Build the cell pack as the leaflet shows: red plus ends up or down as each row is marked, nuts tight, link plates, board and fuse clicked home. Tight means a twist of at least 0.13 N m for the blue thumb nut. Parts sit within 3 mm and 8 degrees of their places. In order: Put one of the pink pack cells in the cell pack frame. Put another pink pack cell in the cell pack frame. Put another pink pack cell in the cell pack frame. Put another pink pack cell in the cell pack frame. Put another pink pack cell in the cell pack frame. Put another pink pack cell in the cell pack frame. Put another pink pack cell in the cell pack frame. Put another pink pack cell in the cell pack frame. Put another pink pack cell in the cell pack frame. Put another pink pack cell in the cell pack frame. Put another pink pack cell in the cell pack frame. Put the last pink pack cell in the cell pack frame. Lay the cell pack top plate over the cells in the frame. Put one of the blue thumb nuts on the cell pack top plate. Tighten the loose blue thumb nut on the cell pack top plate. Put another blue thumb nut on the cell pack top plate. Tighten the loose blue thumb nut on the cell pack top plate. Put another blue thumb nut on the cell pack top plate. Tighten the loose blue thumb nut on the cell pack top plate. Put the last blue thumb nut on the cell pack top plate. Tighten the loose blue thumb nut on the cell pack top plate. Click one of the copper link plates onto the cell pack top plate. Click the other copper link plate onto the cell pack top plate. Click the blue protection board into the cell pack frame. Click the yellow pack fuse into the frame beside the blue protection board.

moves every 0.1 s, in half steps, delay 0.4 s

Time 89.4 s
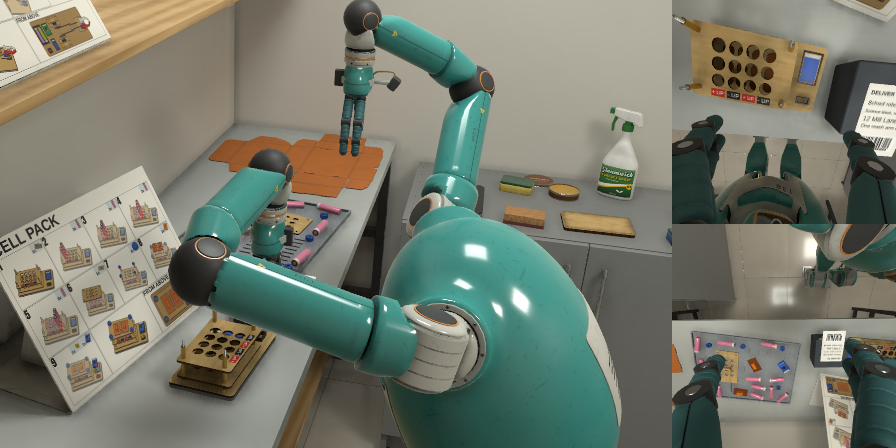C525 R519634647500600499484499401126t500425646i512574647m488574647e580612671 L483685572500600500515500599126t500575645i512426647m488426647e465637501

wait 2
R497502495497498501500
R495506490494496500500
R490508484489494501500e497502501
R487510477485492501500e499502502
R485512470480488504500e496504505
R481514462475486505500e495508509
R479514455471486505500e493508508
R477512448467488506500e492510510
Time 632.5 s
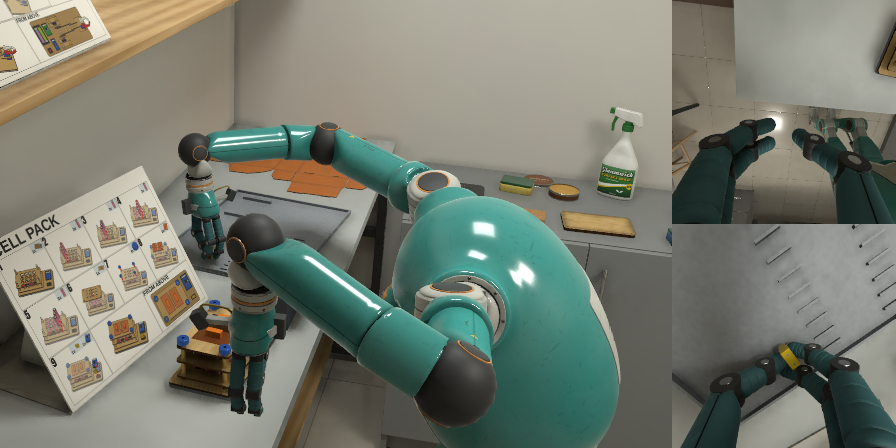C525 R445712664513599493563486423000t500495643i512511647m488501643e507655694 L484675483500600500514500599017t500518645i512483646m488483647e543637441

R500504500
R500506500
hold
R500504500e502496501
R500504500e502496501
R500500500e500502500
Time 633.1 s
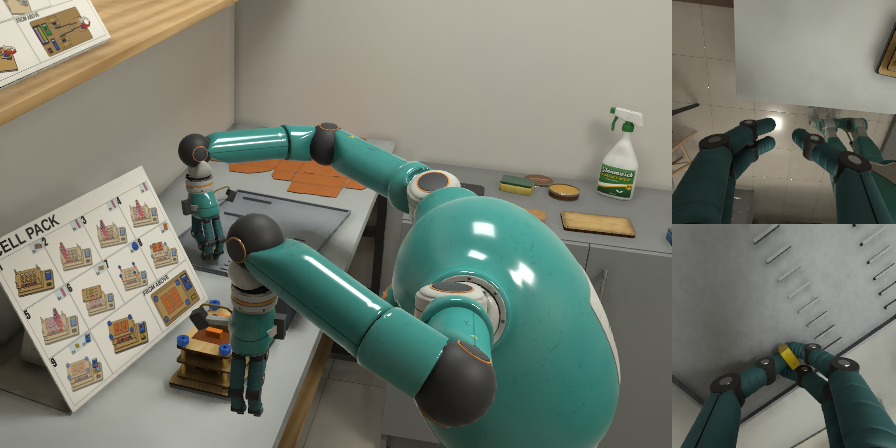C525 R445713664513599493562486423000t500495643i512511647m488501643e507655694 L484675483500600500514500599017t500518645i512483646m488483647e543637442

hold
hold
hold
hold
hold
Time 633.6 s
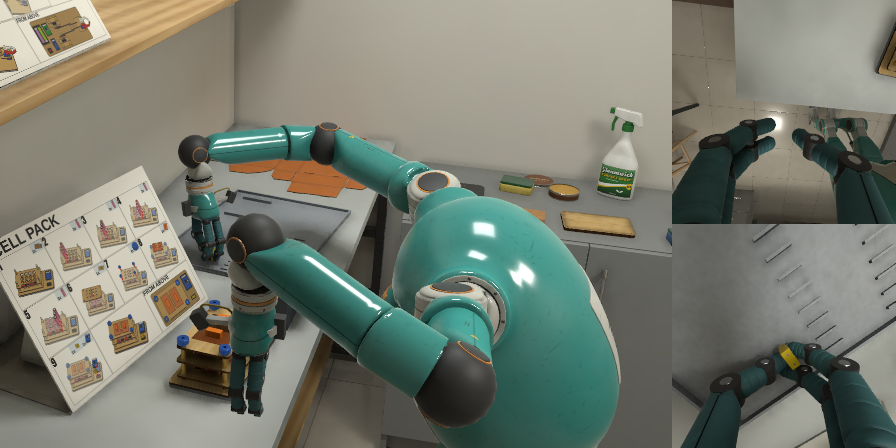C525 R445713664513599493562486423000t500495643i512511647m488501643e507655694 L484675483500600500514500599017t500518645i512483646m488483647e543637441

Rt500497500i500500499
Rt500494499i500505499
hold
Rt500492501i500505499
Rt500489502i500507500
Rt500488503
Rt500486504i500503501
Rt500484504
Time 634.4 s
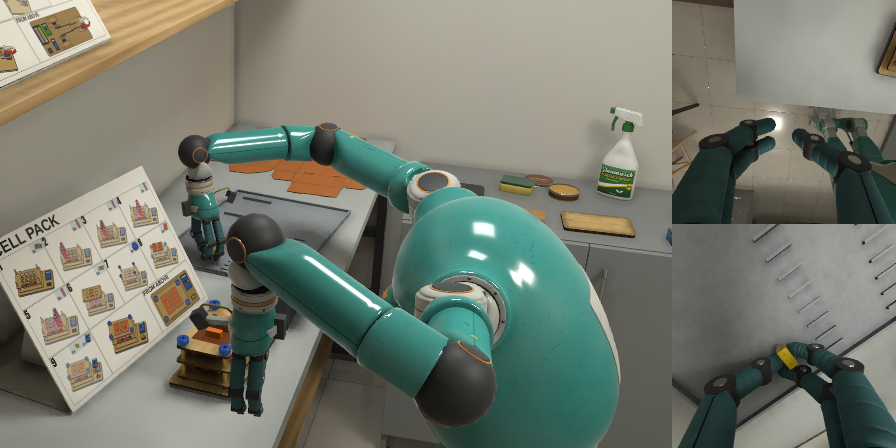C525 R445713664513599493562486423000t500491642i512515646m488500642e507655694 L484675483500600500514500599017t500518645i512483646m488483647e543637441

Rt500483504
Rt500483503
Rt500485503
Rt500488503
Rt500493502i500494499m500510504
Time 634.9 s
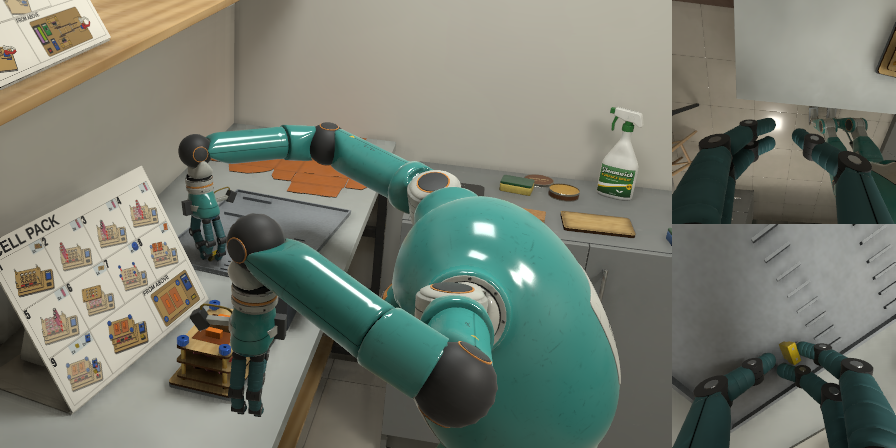C525 R445713663513599493562487423012t500481644i512521647m488499642e507655694 L484675482500600500514500599017t500518645i512483646m488483647e543637441

Rt500501502i500494500m500508502
Rt500506502m500507502
Rt500506501m500507501
Rt500507500m500507502
Rt500506499m500508502
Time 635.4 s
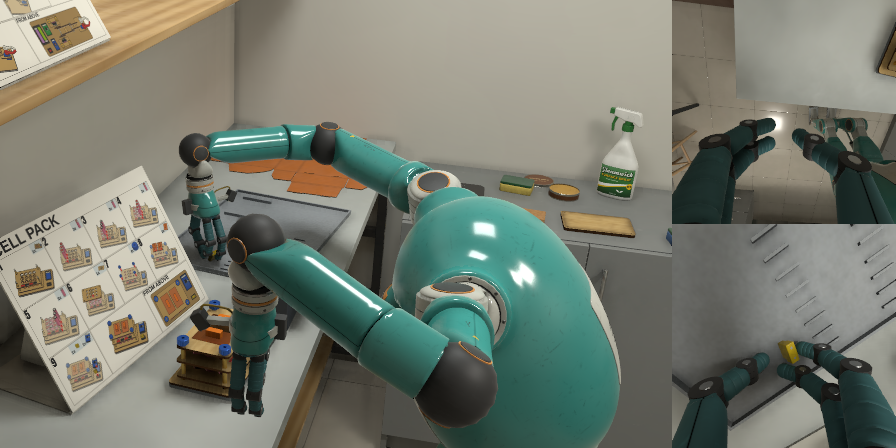C525 R445712663513599493563487423018t500475645i512520647m488500642e507655694 L484675482500600500514500599017t500518645i512483646m488483647e543637441

Rt500505498m500508502
Rt500502497m500507501
Rt500497498m500507501
Rt500494498
Rt500491500m500503500
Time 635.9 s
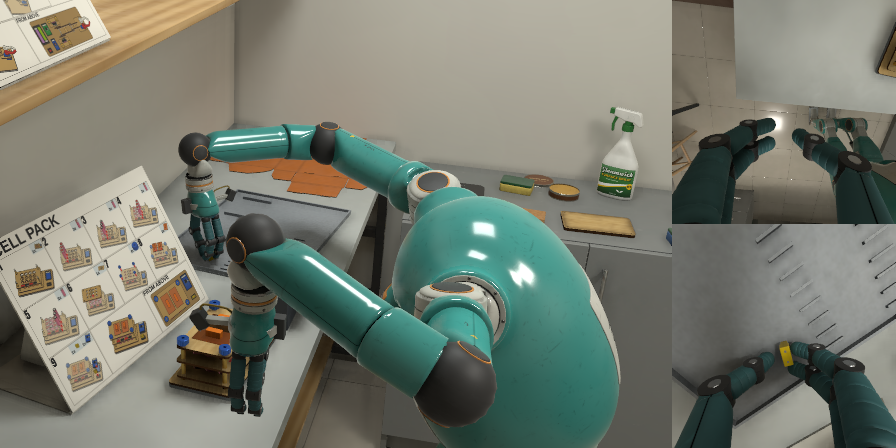C525 R444712664512599494562488423015t500482646i512515647m488512646e507655694 L484675483500600500514500599017t500518645i512483646m488483647e543637442

Rt500490502
Rt500491504
R499502502500498500500t500499503i500503500m500496500
R501500503499492502500t500500502
R503498503501486504500t500502502
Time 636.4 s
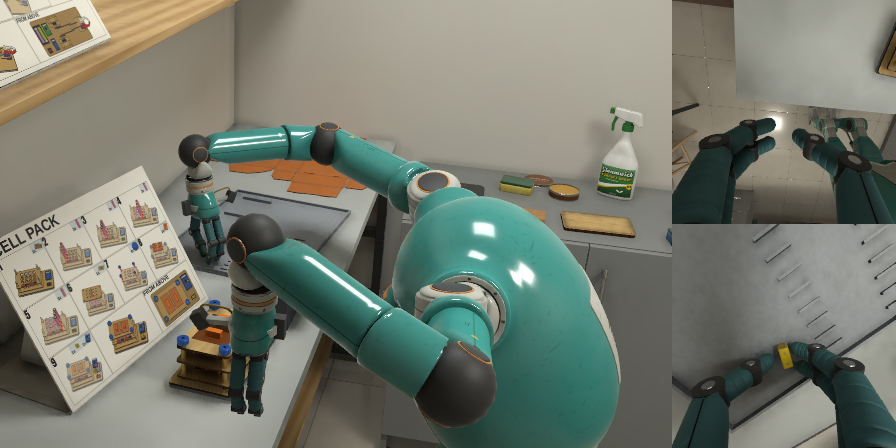C525 R445713664513599493562487423020t500481643i512515647m488521647e507655694 L484675482500600500514500599017t500518645i512483646m488483647e543637441

R505494504500482506500t500501500i500499499m500498499
R506492502499480508500t500504498i500496498m500496498
R506494502499480508500t500502500i500501500m500500499
R506498502500484506500i500501501m500501501
Rt500499501i500502501m500502501
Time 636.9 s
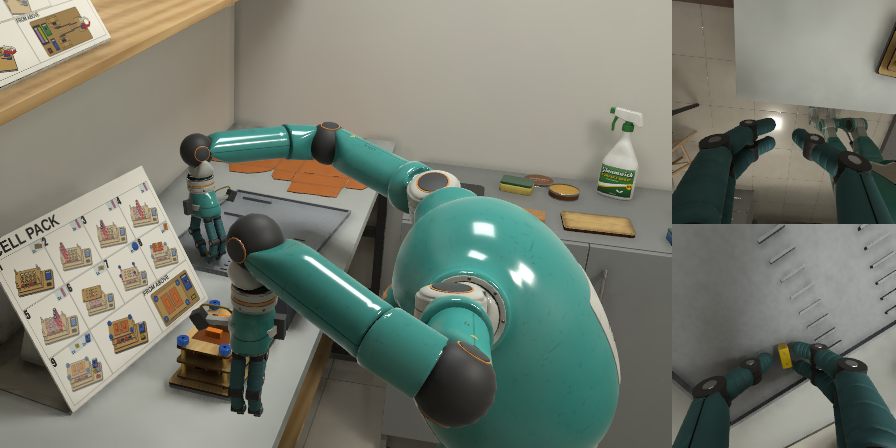C525 R445712664512599494567488427021t500479645i512517647m488518647e508655694 L484675483500600500514500599017t500518645i512483646m488483647e543637441

R500500500499496502500
hold
R500500500500500500500
hold
hold
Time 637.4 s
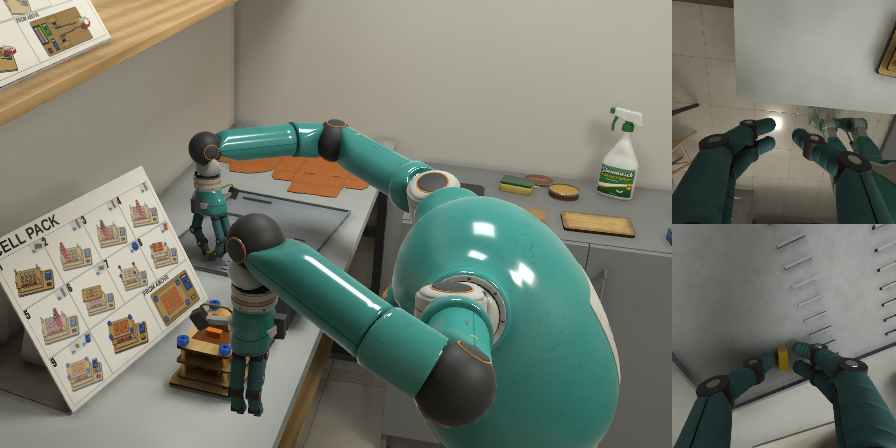C525 R446711664507600495577492437019t500482645i512517647m488517647e511654697 L484675483500600500514500599017t500518645i512483646m488483647e543637442

Rt500504500i500495500m500496500
Rm500495500
Rt500505500i500494500m500495500
Rt500505500i500494500m500495500
Rt500505500i500494500m500495500
Rt500499500i500494500m500495500
Rt500503498i500497498m500497498
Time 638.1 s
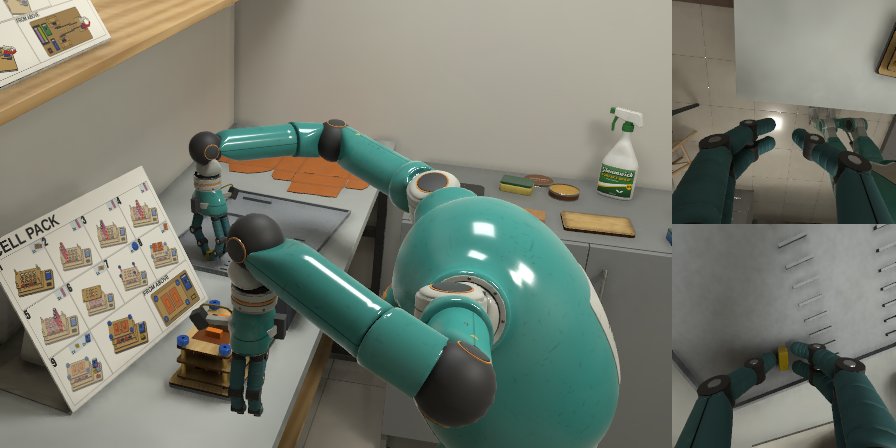C525 R446711664506600495578492438014t500484645i512514647m488515647e511654697 L484675483500600500514500599017t500518645i512483646m488483647e543637442

Rt500510496i500493496m500494497
Rt500517492i500490494m500491495
Rt500517493i500489495m500490496
Ri500488495m500489495
hold
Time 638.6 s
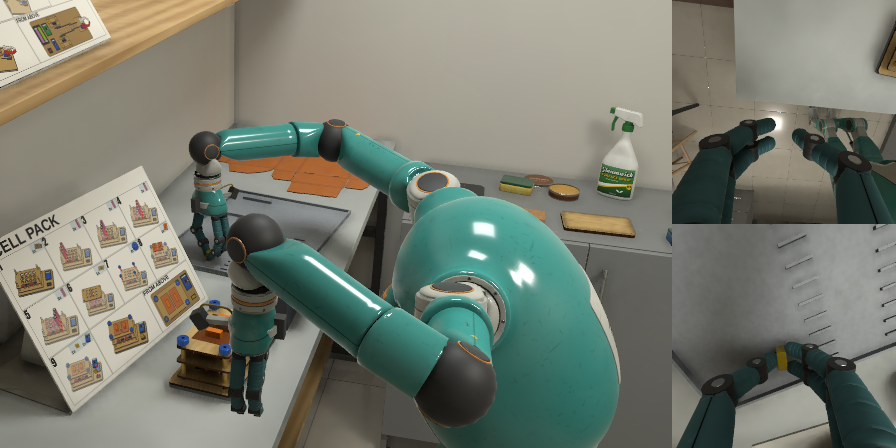C525 R446711664506600495578492438007t500486645i512509647m488510647e511654697 L484675483500600500514500599017t500518645i512483646m488483647e543637441

hold
R500490500
R501476496
R509458480500498500500
R519446460500496500500
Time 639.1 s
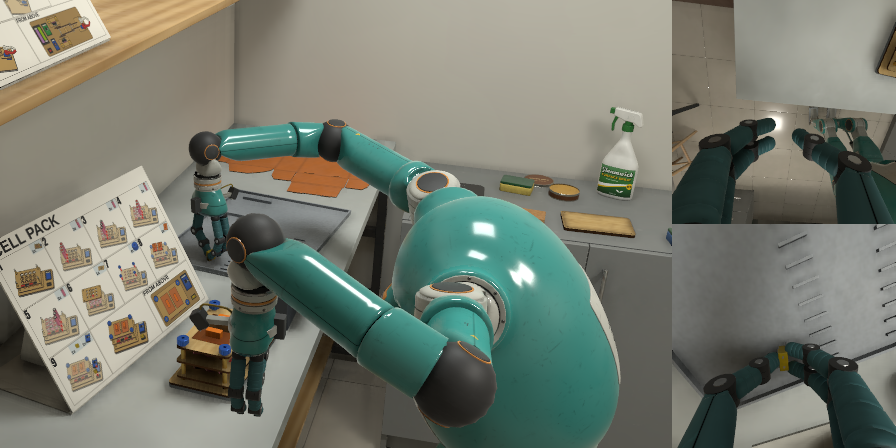C525 R446711664506600495578492438005t500488645i512509646m488510646e511654697 L484675483500600500514500599017t500518645i512483646m488483647e543637442

R529438436500492500500
R536434415500490500500e485470482
R539434405501488498500e481468475 Le502498501
R542440402501488498500e474472469
R545454399501488498500e471480465
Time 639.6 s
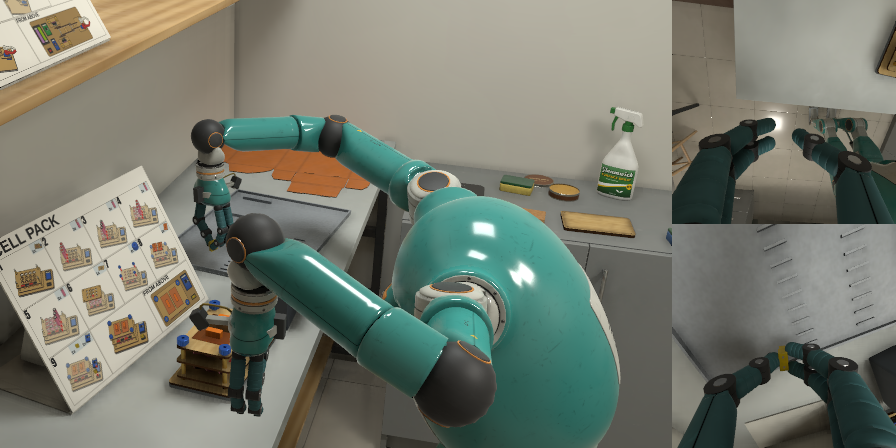C525 R449701658506600495579492439005t500488645i512509647m488510646e511651696 L484675483500600500514500599017t500518645i512483646m488483647e543637442

R547464395500488500500e469480460
R550482392498490499500e463486452
R552494391498490499500e462494450
R553500389498488499500e460490441
R552502386498488499500
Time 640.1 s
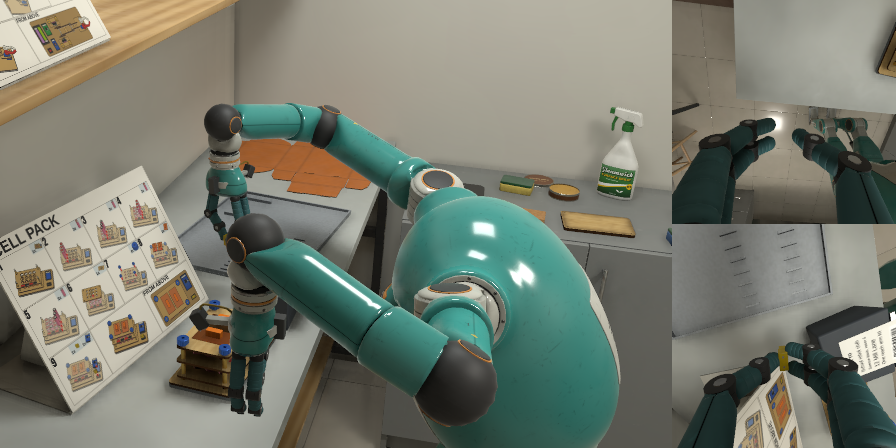C525 R460686632507600497586493449005t500488645i512509647m488510646e505644689 L484675483500600500514500599017t500518645i512483646m488483647e543636442

R550506390501488498500
R546514397501488498500
R534536414498490499500
R520556437498490499500
R507566465498492499500e485530476
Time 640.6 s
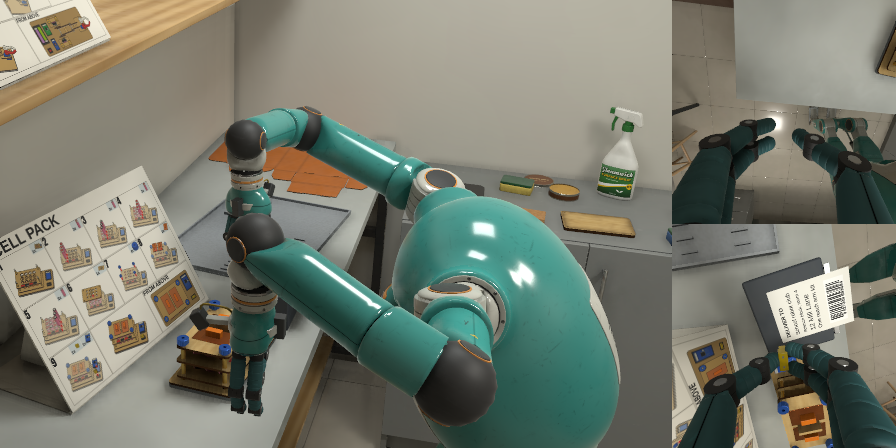C525 R473684601507600497590493458005t500488645i512509647m488510646e494640674 L484675483500600500514500599017t500518645i512483646m488483647e543637442

R499566483498494499500e490532491
R498554493e494528498
R499540497
R498522499
R499516502
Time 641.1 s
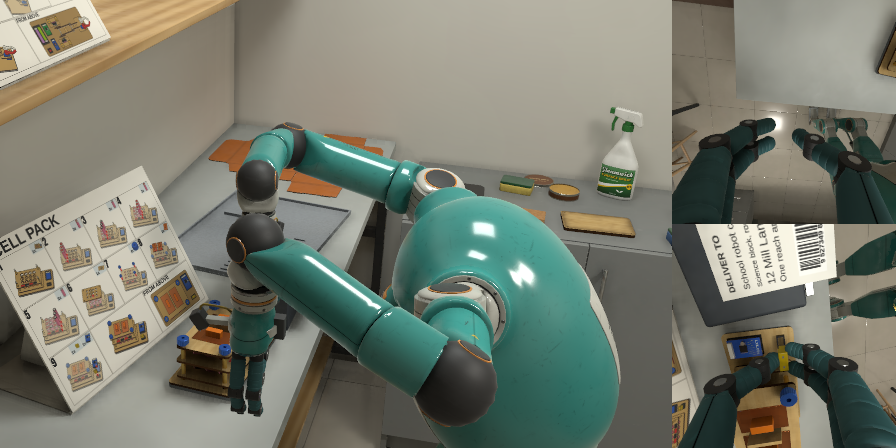C525 R480697584508600498594492466005t500488645i512509647m488510646e486645658 L484675483500600500514500599017t500518645i512483646m488483647e543636442

hold
hold
hold
hold
hold
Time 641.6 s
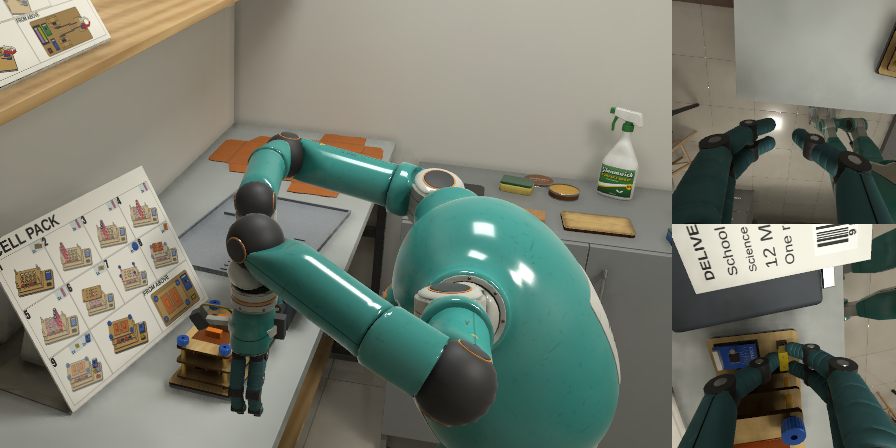C525 R480705583508600498594492467005t500488645i512509647m488510646e485650658 L484675483500600500514500599017t500518645i512483646m488483647e543636442

R501504498499498502500
R501506498
R501510498499498502500
R499510497497498501500
R500510500
R500506500
R500504500
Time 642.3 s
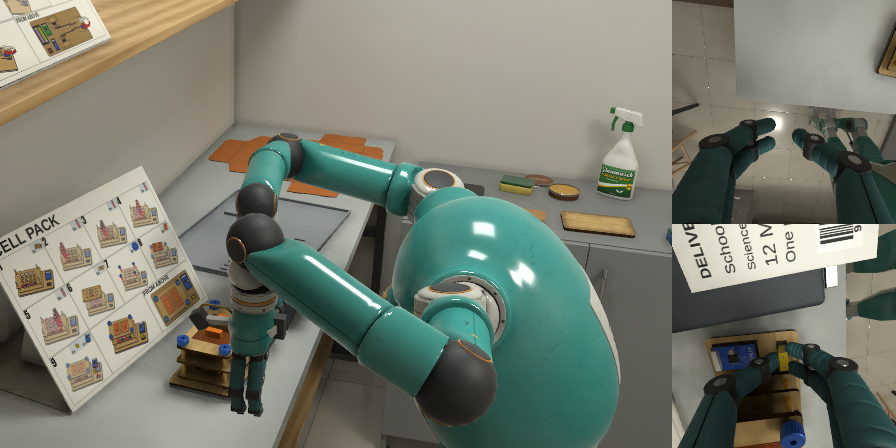C525 R480706583507600497594493468005t500488645i512509647m488510646e485651658 L484675483500600500514500599017t500518645i512483646m488483647e543636442

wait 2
Rt500521489i500483492m500484493
Rt500523487i500481491m500483492
R500504500m500482492
R500506500
R500510500
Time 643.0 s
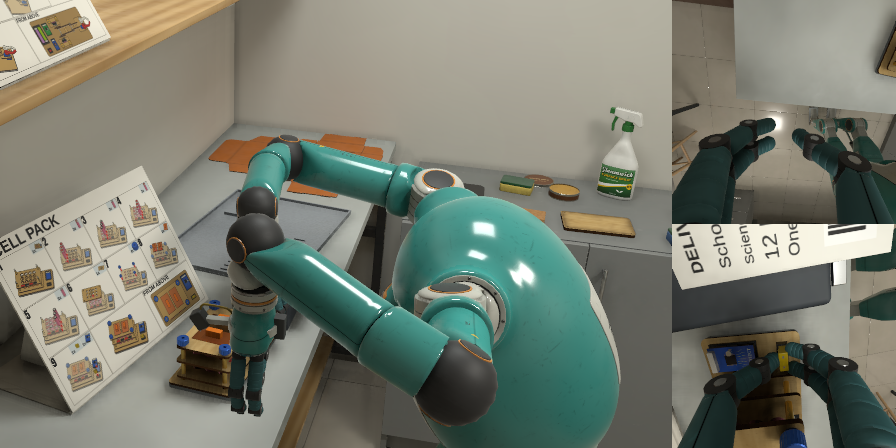C525 R480708583506600496595493469005t500488645i512509647m488510646e485652659 L484675483500600500514500599017t500518645i512483646m488483647e543636442

R500512500
R500514500i500480490
R500516500
R500518500
hold
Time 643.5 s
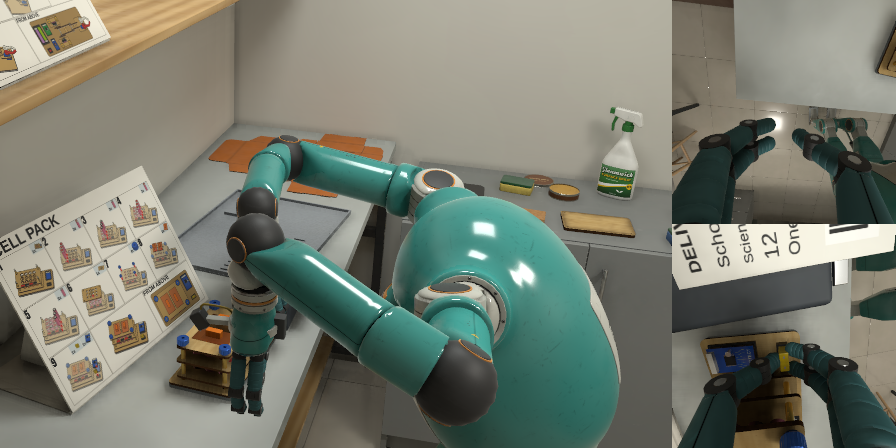C525 R480708583506600496595493469004t500489644i512510646m488510646e485652659 L484675483500600500514500599017t500518645i512483646m488483647e543636442

R500512500
hold
hold
R500506500t500521489i500481491
R500502500t500520490m500483492
